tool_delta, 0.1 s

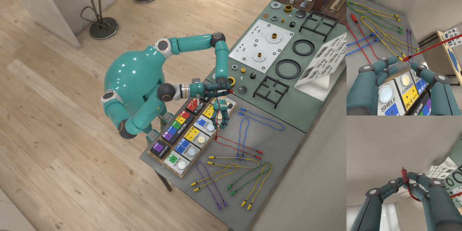R 94 853 568, 99 11 6, -12 95 29, 0, tips 0 -9 144, 12 14 146, -12 3 145. L 78 1324 637, -11 55 -83, -75 -59 -30, 28, tips 0 23 146, 12 -22 147, -12 -21 147. Base. Camera 1475, -12 87 48, 99 13 0

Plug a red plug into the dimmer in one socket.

R500500500500500500499t500508496i500490496m500496498 L500500500500500500508t500504500i500496500m500496500 B500500500
